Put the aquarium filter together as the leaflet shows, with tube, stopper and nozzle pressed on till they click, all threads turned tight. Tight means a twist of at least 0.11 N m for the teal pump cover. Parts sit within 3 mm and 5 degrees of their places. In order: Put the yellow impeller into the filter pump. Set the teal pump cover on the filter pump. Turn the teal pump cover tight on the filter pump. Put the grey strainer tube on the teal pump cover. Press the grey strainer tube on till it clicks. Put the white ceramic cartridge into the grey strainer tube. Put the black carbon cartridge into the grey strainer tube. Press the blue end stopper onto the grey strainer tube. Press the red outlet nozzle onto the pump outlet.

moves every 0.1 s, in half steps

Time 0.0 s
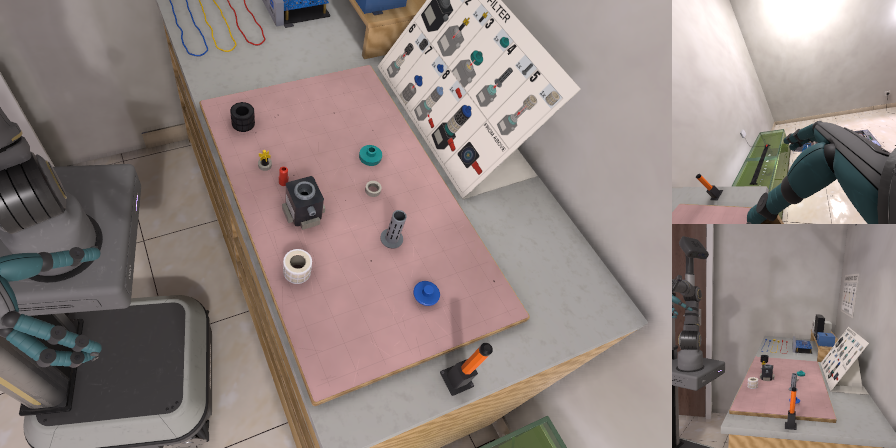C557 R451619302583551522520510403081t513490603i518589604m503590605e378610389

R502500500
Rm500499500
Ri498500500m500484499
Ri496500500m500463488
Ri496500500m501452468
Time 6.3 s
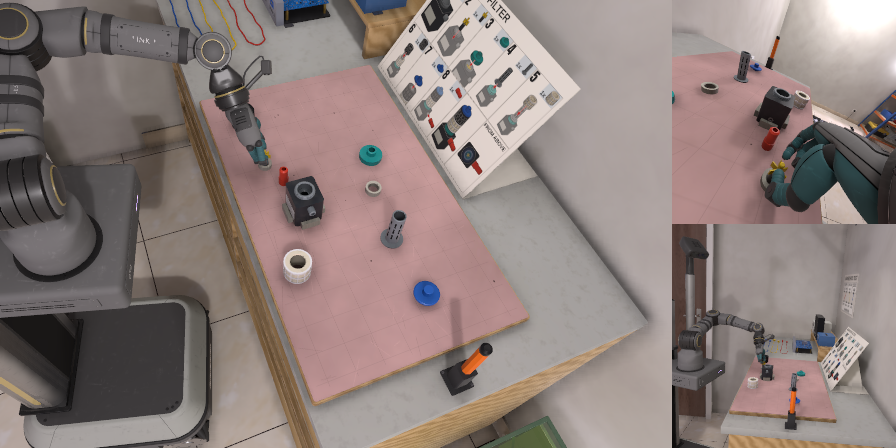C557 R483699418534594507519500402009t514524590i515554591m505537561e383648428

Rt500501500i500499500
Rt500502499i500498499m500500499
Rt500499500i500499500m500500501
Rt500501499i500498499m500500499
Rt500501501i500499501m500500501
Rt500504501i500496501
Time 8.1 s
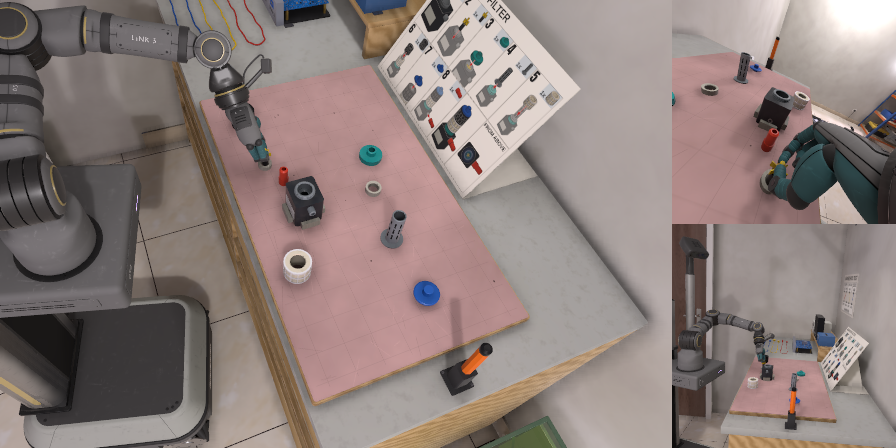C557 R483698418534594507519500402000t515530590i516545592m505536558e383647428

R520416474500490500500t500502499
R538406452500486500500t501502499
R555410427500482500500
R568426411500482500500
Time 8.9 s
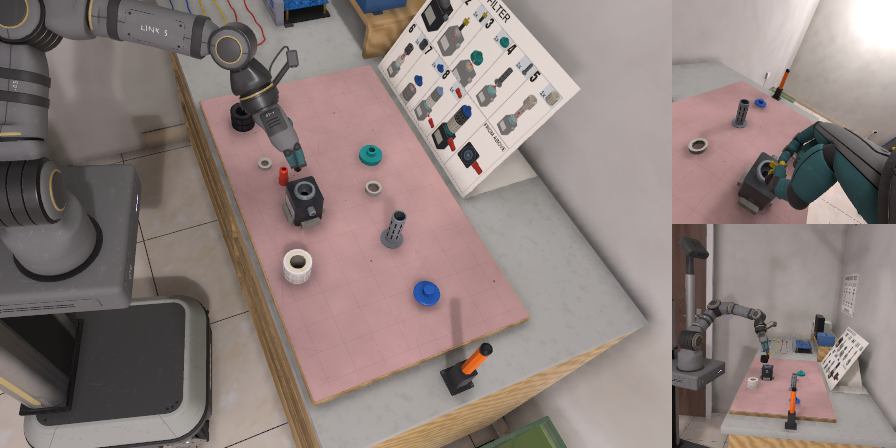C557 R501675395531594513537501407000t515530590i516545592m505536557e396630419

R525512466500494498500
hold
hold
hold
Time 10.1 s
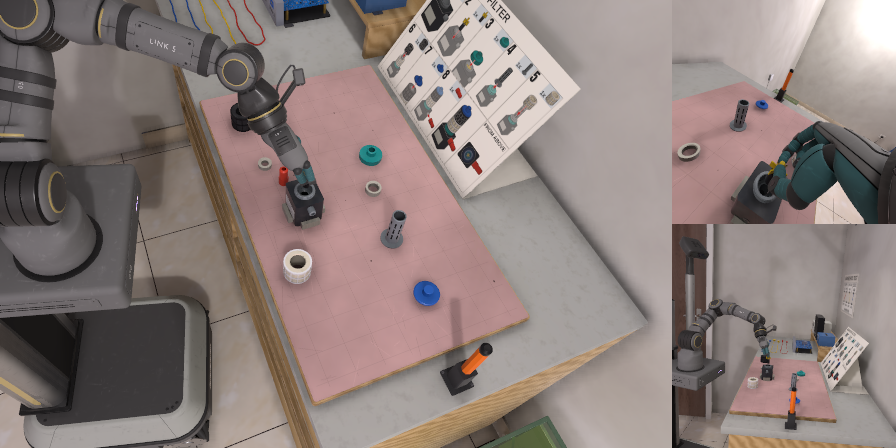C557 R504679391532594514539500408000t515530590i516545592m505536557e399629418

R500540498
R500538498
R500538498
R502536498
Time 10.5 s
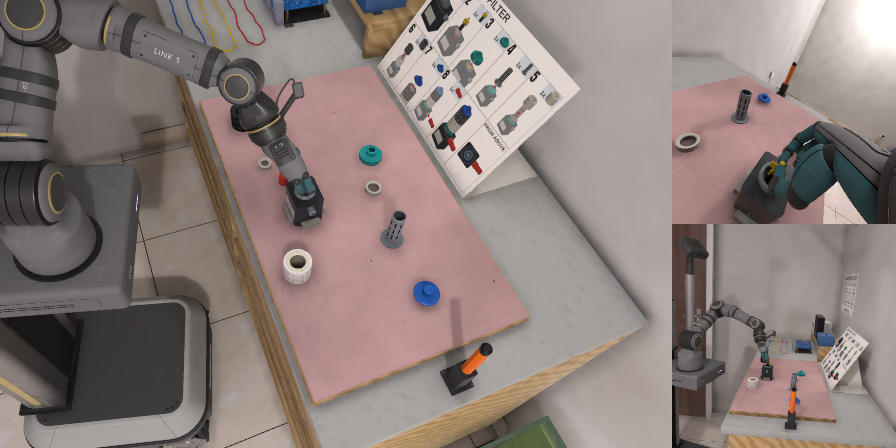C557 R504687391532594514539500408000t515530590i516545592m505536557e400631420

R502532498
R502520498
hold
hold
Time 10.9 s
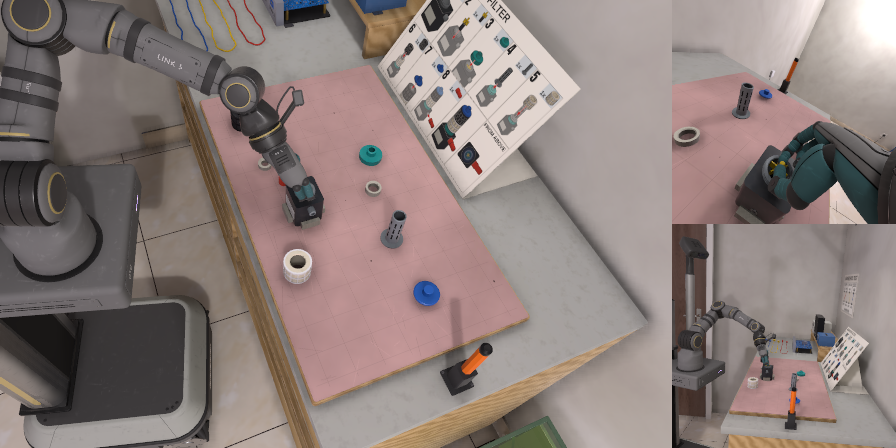C557 R504691391532594514539500408000t515530590i516545592m505536557e401632420

hold
R500498498i500498499
Rt500501500i500499500
Rt500499500i500501500
R502498498t500498500
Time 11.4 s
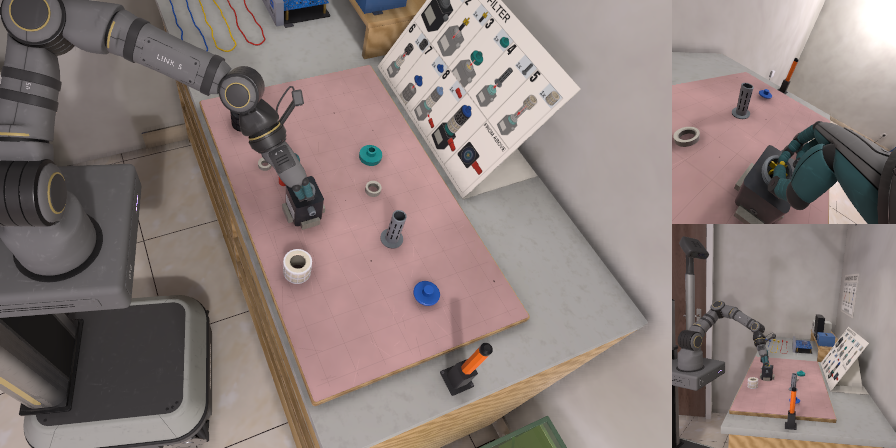C557 R504691391532594514539500408000t515530591i516546593m505536557e400632420

Rt500498500i500502500
R502496500t500497500i500503500
R500480500t500496500i500504500
R500460498t500498500i499505499m500500502
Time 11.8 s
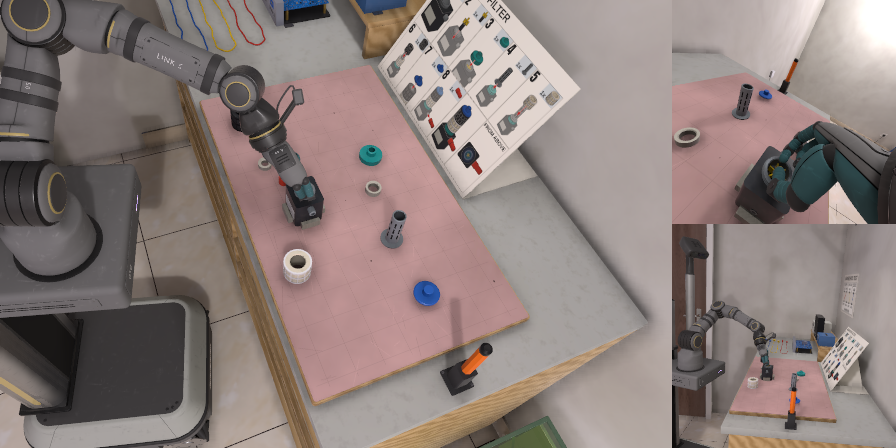C557 R504690391532594514539500408004t515527591i516549593m505536557e400632420

R502436498t500501500m500500503
R502422498t500501500m500500504
R502426498m500500503
R502442498m500500502
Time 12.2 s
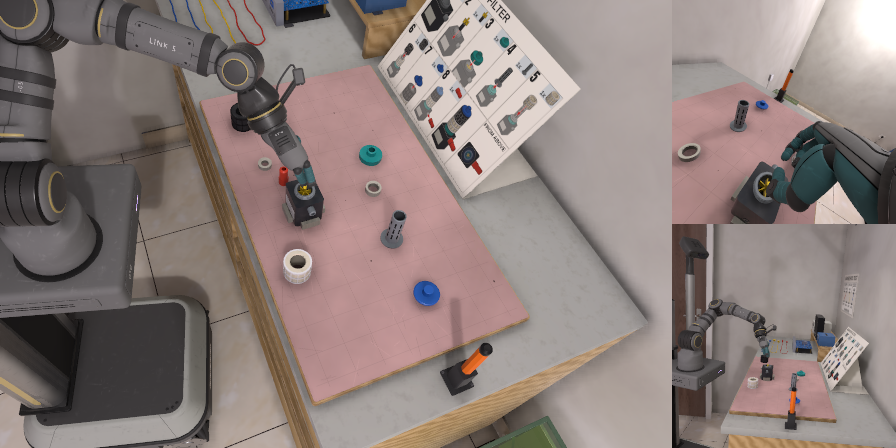C557 R504678391532594514539500408005t515527591i515552592m505536561e399628418

R502466498
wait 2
Rm500500501
hold
R500498498
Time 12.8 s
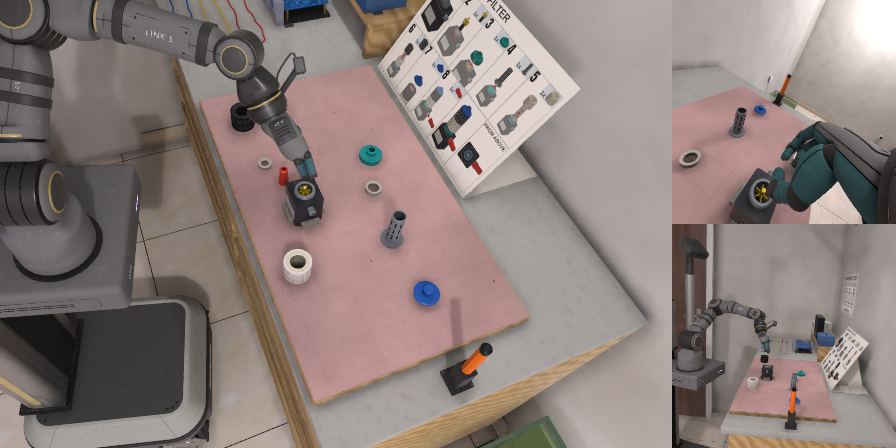C557 R504673391532594514539500408005t515526590i515552592m505536562e399628417

R500490498e500492502
R502474498e500476502
R502456500e502458500
R502442498e502448498
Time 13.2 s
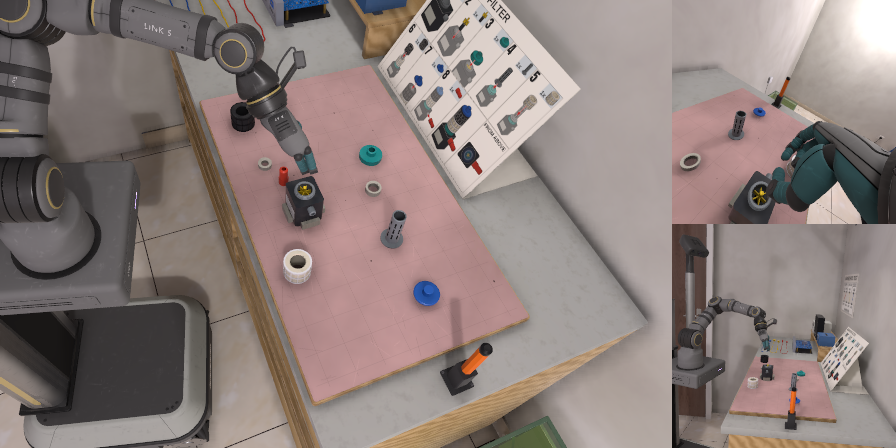C557 R504669391532594514539500408005t515526590i515552592m505536563e399624417

R500438498e500446498
R500442498e500448500
R502448498e500450500
R502460498e502452502
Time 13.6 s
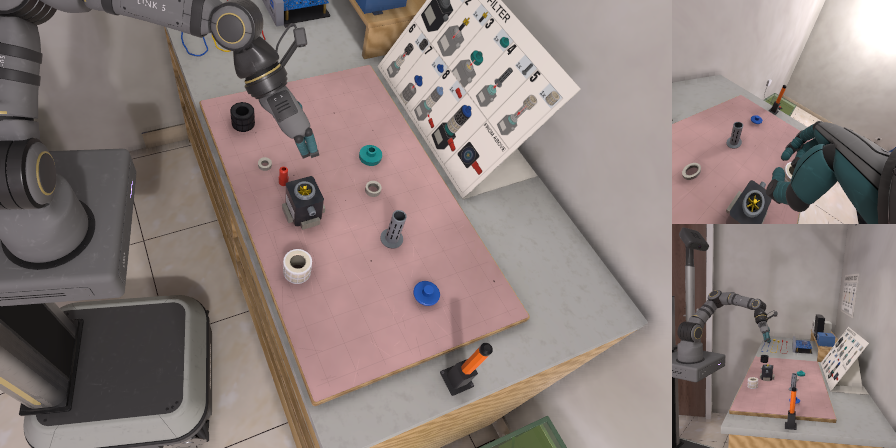C557 R504659391532594514539500408005t515526590i515552592m505536563e399615417

Re502468502
hold
hold
hold
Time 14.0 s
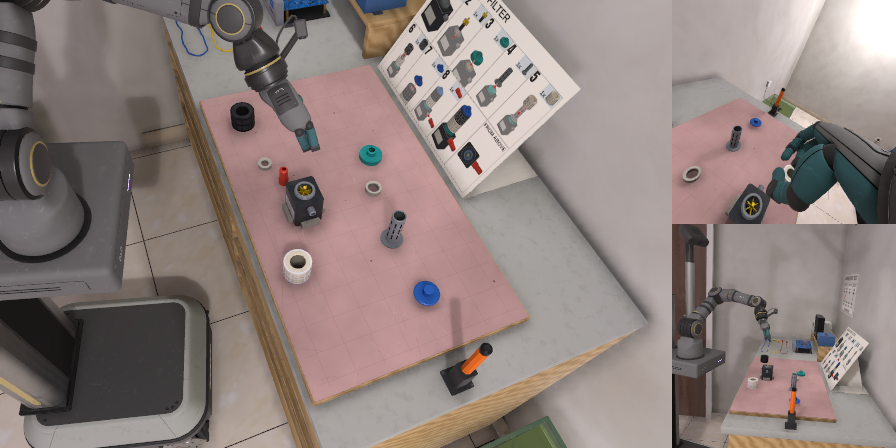C557 R504657391532594514539500408005t515526590i515552592m505536563e399611417

hold
hold
R502496500
R502490504500496500500
R503476514500490498500
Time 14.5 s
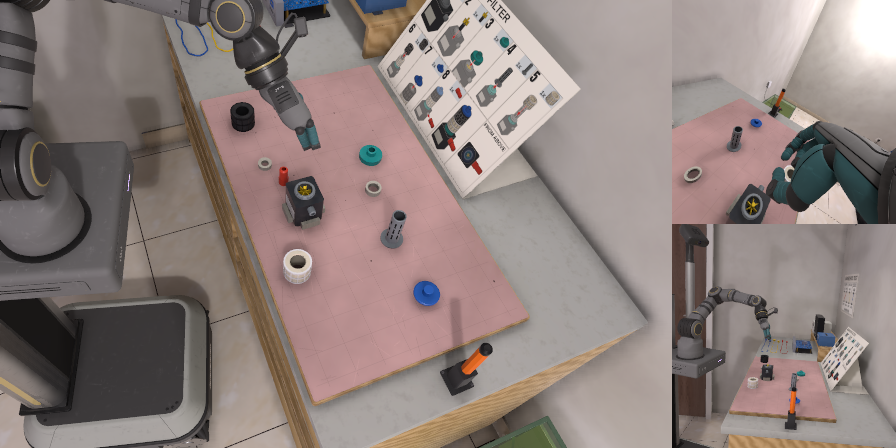C557 R504655392531594514540500408005t515526590i515552592m505536563e399611417

R502460526502482496500e484476479
R503440536501476494500e477464466
R504422542503468492500e473454452
R504406546503462490500e472448440
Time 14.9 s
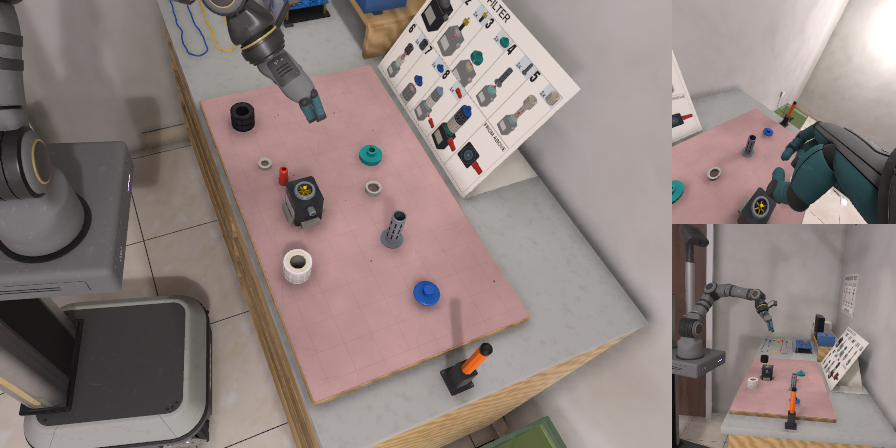C557 R504647398532593519551499414005t515527590i515552592m505536563e395605412

R504394546503458488500e473444428
R504386540503454488500e480442413
R507386530503452486500e489442401
R514390517503450486500e502446389
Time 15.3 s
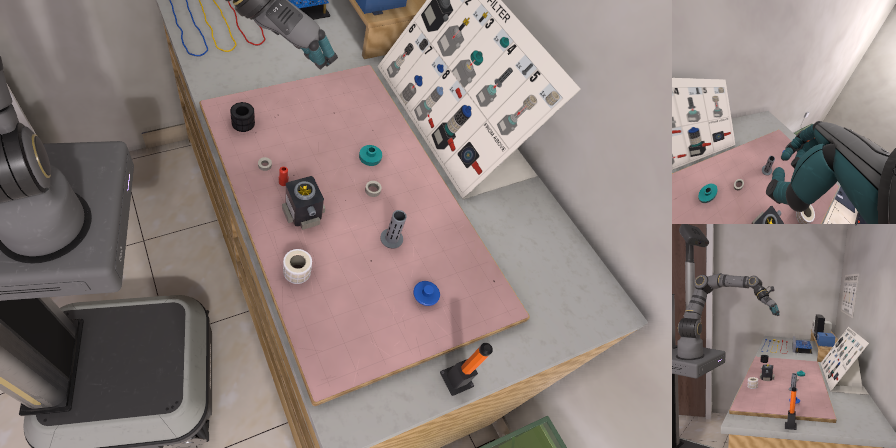C557 R505625406533589530575495434005t515527590i515552592m505536563e391595398

R524404504503450486500e519454382
R537424491501452488500e539464380
R553450483499454490500e559478382
R568482480497456492500e578492388
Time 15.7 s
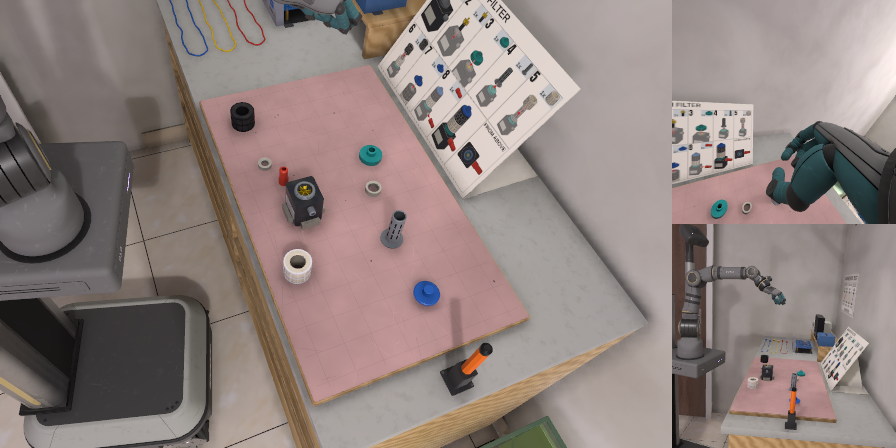C557 R511612406529587539590489459005t515527590i515552592m505536563e397588377

R581518483493458495500e595508401
R592556492490460499500e609524420
R597590503484462501500e619538441
R594622519480462504500
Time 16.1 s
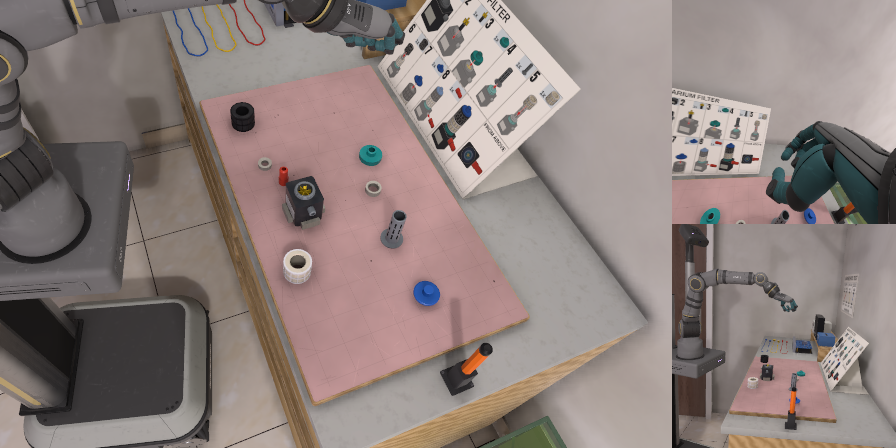C557 R527622404519590539598487483005t515527590i515552592m505536563e416591362

R588650534476462504500
R574668545472462505500
R557678555470464505500
R540680561468464505500
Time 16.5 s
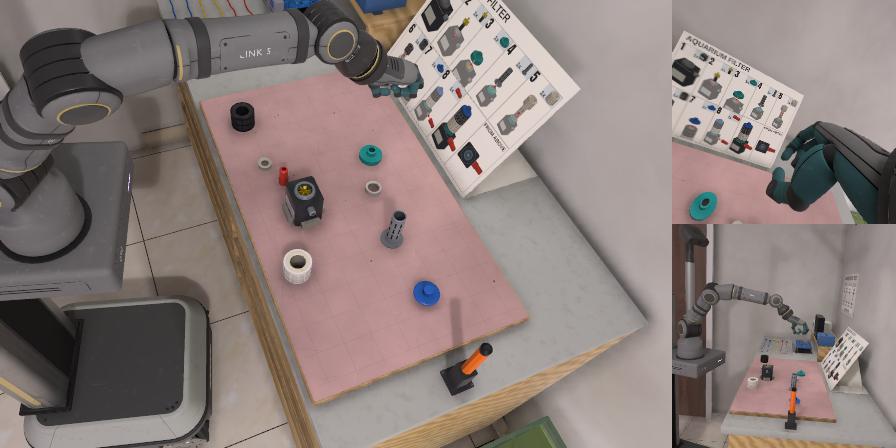C557 R538648411509596528599489505005t515527590i515552592m505536563e437603361

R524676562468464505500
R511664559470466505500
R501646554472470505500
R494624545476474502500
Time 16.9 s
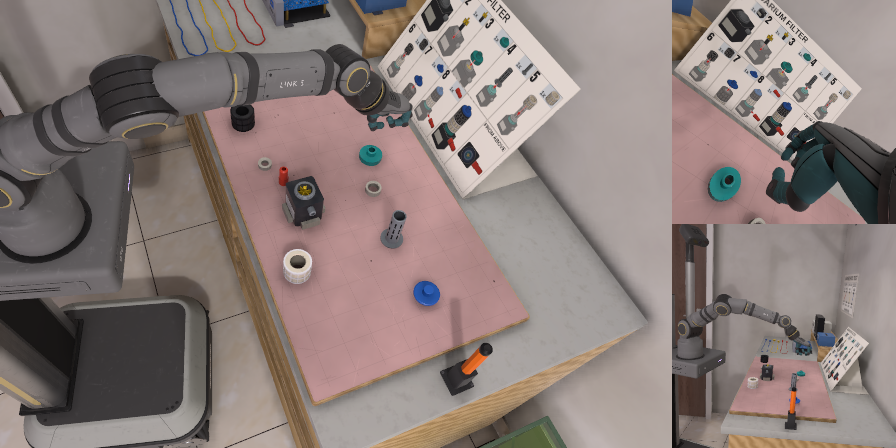C557 R541681423501600508596497529005t515527590i515552592m505536563e449616368

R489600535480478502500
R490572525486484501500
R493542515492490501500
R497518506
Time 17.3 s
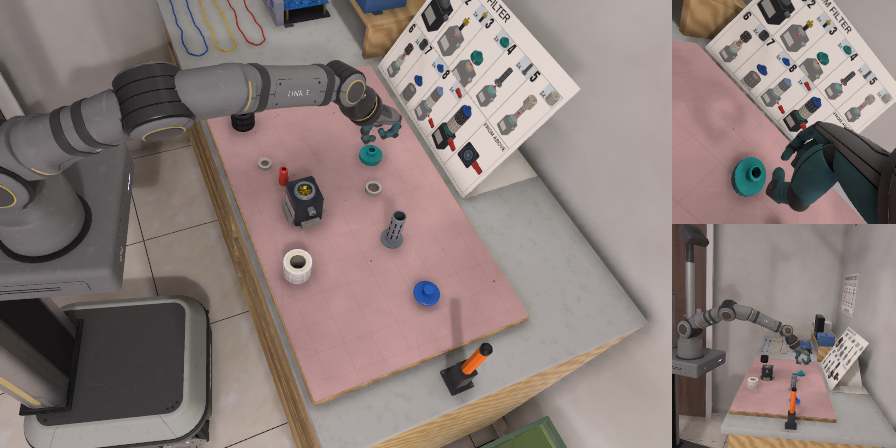C557 R539693427500600500592500539005t515527590i515552592m505536563e453623373

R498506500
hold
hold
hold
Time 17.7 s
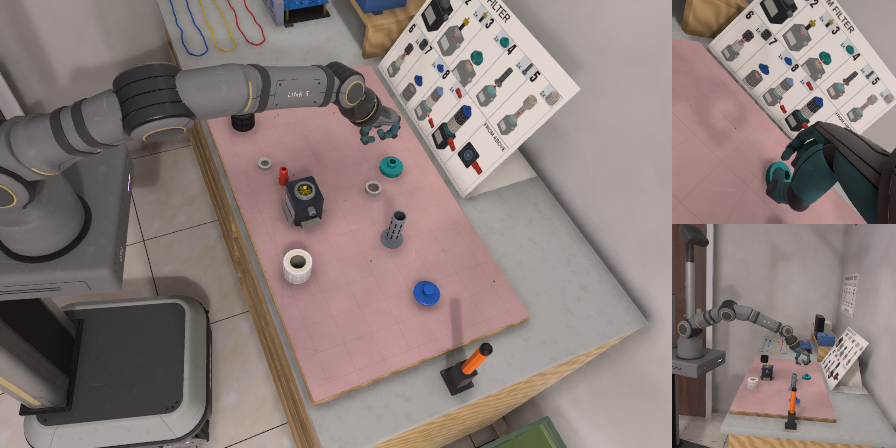C557 R539694427500600500592500539005t515527590i515552592m505536563e453623373

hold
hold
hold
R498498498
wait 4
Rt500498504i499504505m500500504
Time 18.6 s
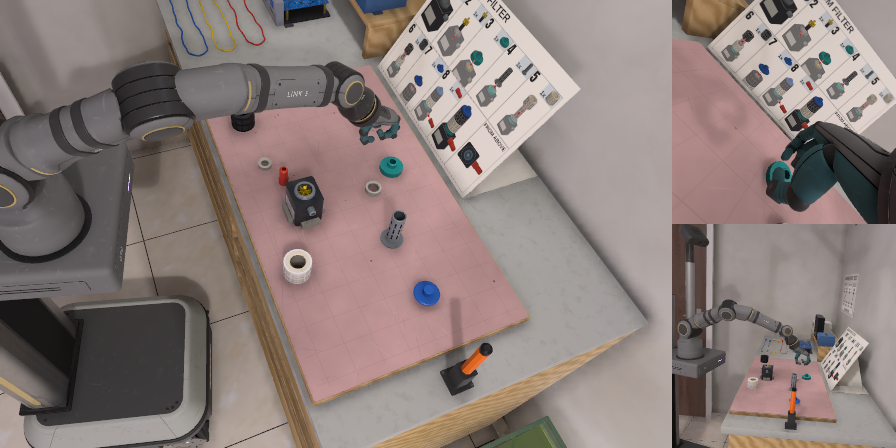C557 R539694427500600500592500539005t515527590i515552592m505536563e453623373

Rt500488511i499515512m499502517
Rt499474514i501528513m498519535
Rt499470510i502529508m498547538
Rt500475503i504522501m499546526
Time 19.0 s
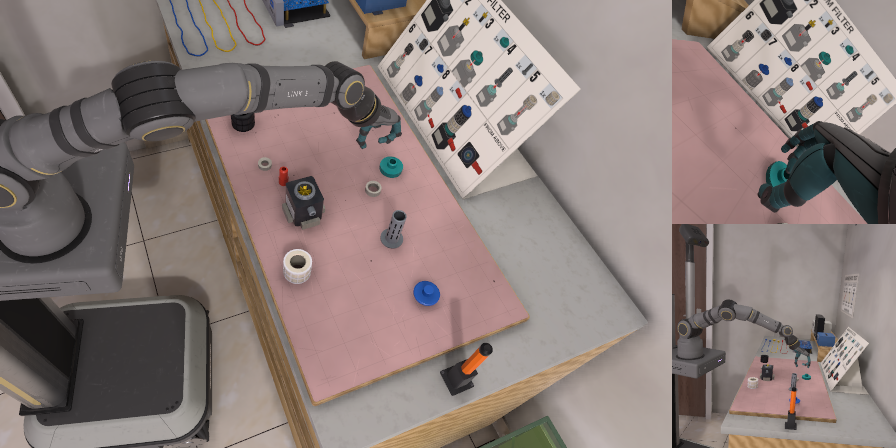C557 R539694427500600500592500539035t514510603i514573605m504543588e453623373

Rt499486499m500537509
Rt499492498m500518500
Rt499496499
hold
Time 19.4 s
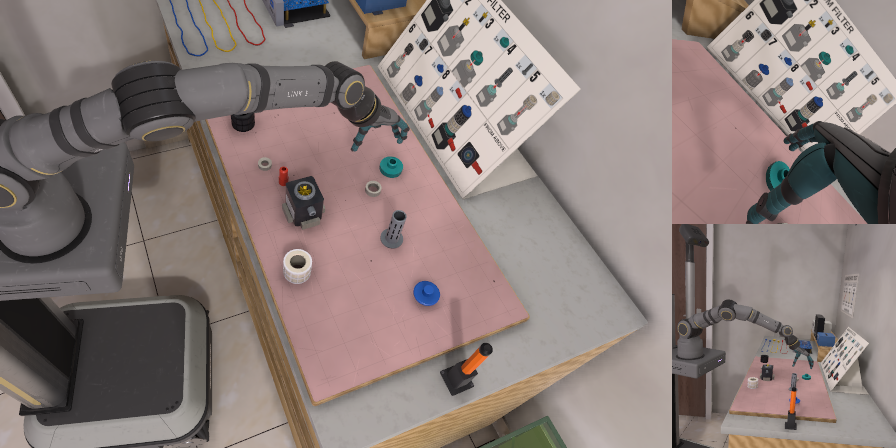C557 R539694427500600500592500539081t513490603i518589604m503589605e453623373

Rt500504501i500499500m500499500
R517494488500502500500i500495501m500495500
R540490472500506500500
R555494461500508500500t500504501i500497501m500499500
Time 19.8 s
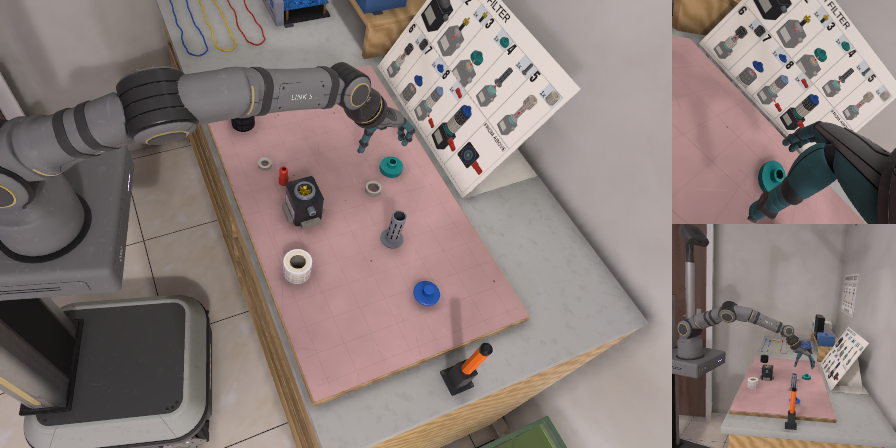C557 R543693424500600500593500537078t513494604i518584605m503585605e454625373

R555502461500510498500t500501500m500499500
R538506474m500499500
R521504486m500498500
hold
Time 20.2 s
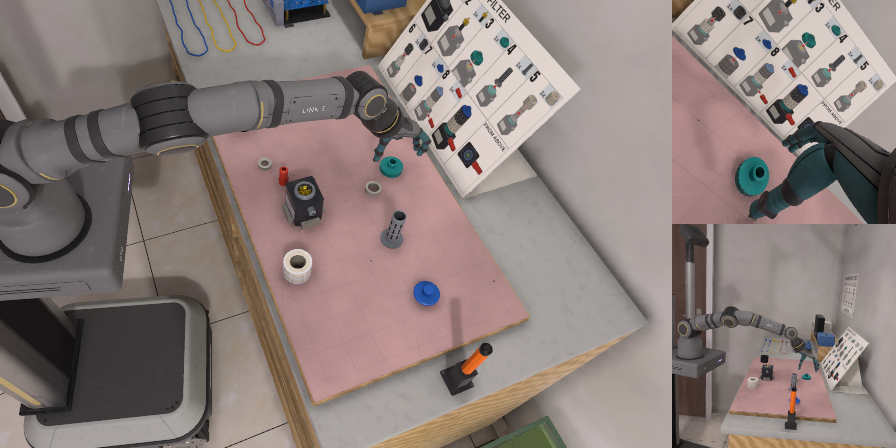C557 R549694420500600500594500533077t513495605i518584606m503584605e456631374

R502498498500500500500
hold
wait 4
R495520507t499504500i500498500m500496500
R493538511t499505500i500492500m500491500
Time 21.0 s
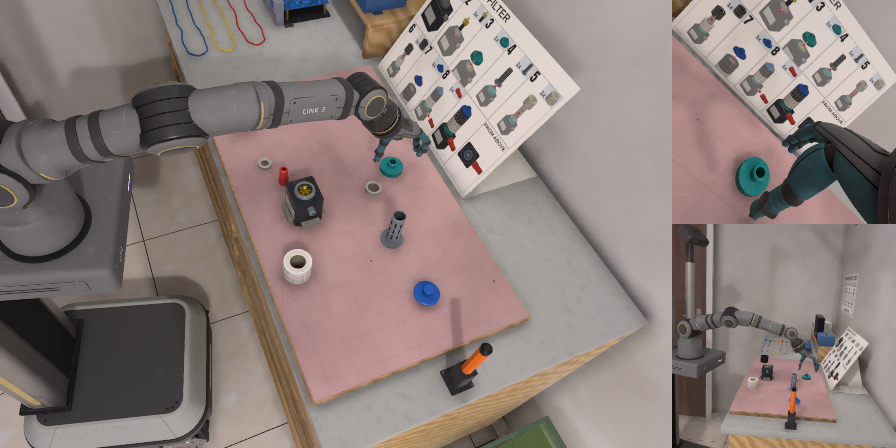C557 R549695420500600500594500533073t513497605i518582606m503582605e456632374

R493552511t500505500i500490499m500495500
R497550506t500505500i500493499m500495500
R498540500t500505500m500496500
R500528498t500501500m500499500
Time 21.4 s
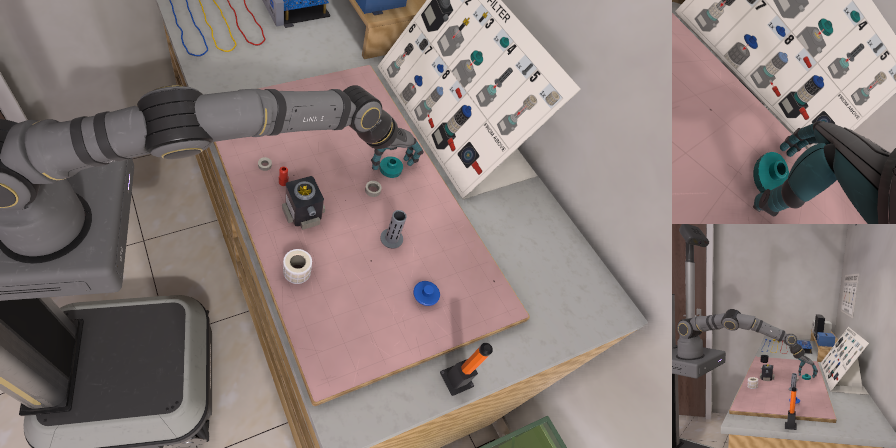C557 R548703422500600500594500533060t513503605i518574605m503575605e457635376

R500516498t500505500i500496500m500498500
Rt500502500i500500501
Rt500505500i500497500m500498500
Rt500501500i500502500m500499500
hold
Rt500502500i500498500m500497500
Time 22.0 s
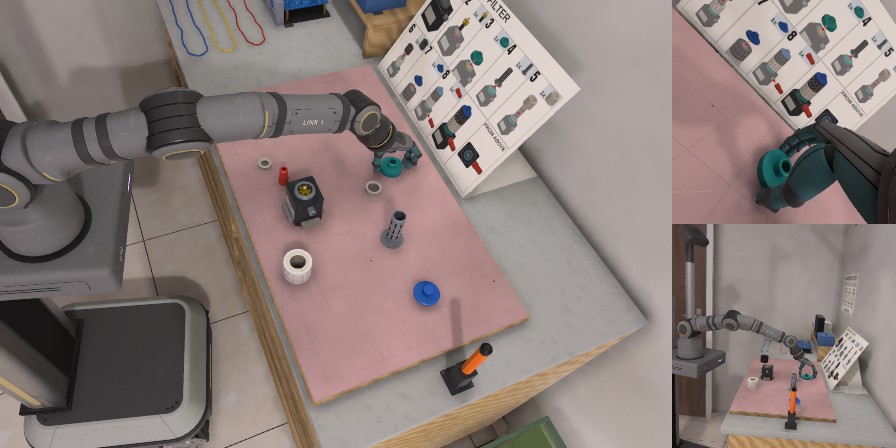C557 R548705422500600500594500533055t513506605i518573605m503574605e457636376

Rt500505500i500495500m500495500
Rm500495500
Rt500504500i500495500m500495500
Rt500504500i500495500m500495500
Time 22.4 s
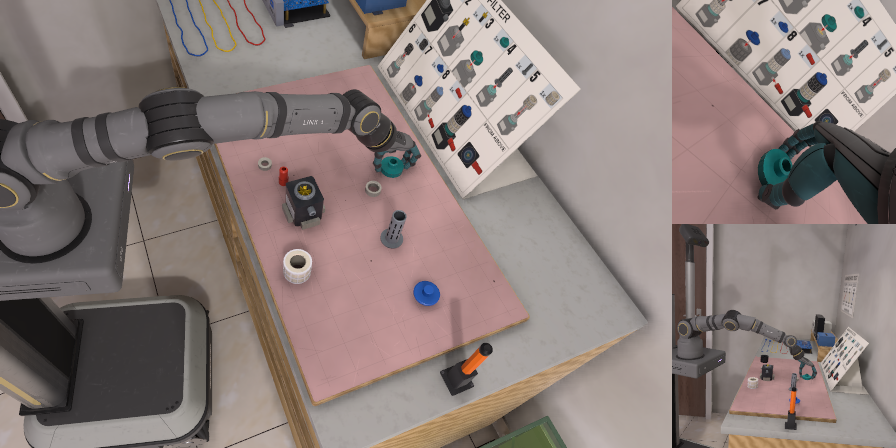C557 R548705422500600500594500533046t513510605i518568605m503569605e457636376

Rt500504500i500495500m500495500
Rt500499500i500501500m500495500
Rt500503500i500498500m500499500
Rt500510499i500494499m500498499
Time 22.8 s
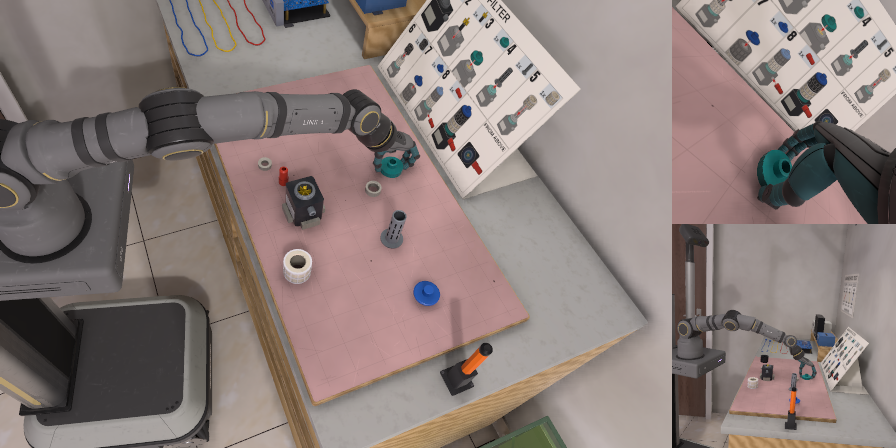C557 R548705422500600500594500533045t513509605i518567605m503566606e457636376

Rt501517498i500490499m500496499
R500496498t501518497i500490498
R498478496500486500500t501518497i499489498m500493499
R493456495500468502500i499488498
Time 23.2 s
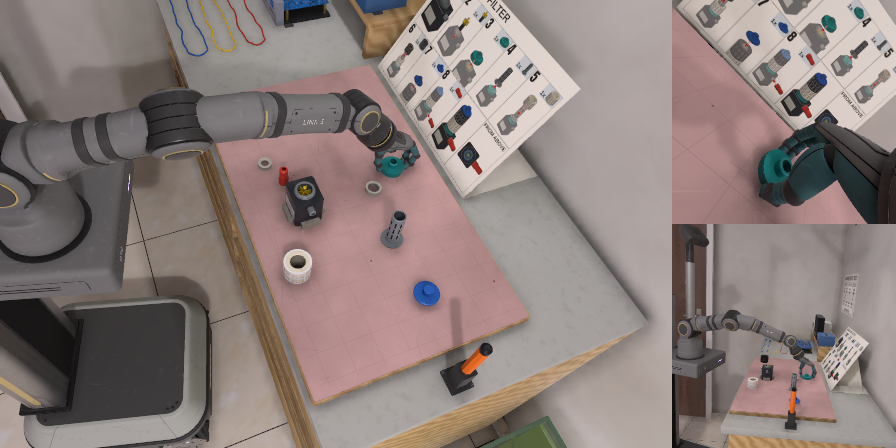C557 R548704422500600500594500535041t513512604i518565605m503566605e457635375

R480440484500442502500
R466432475502420500500e500500414
R451434464502406500500e498508408
R440440459502400500500
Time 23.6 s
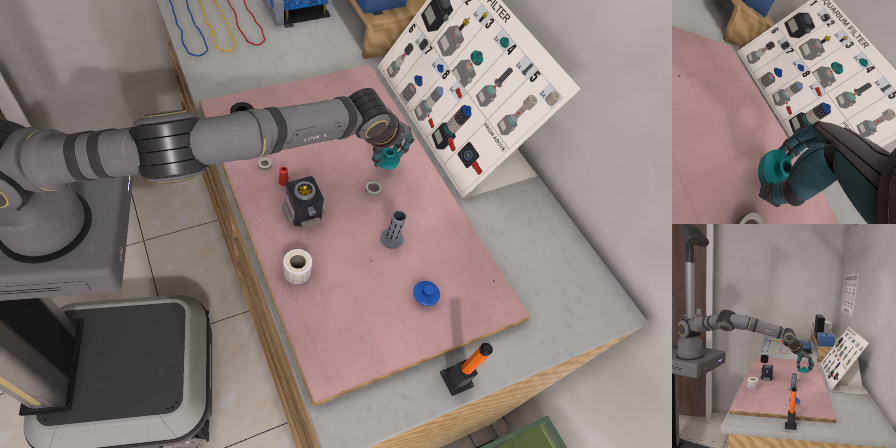C557 R543694418500600500571500570041t513512605i518565605m503566606e457635363

R434450456502400500500
R430458454502400500500
R427464452502400502500
R427468450500400502500
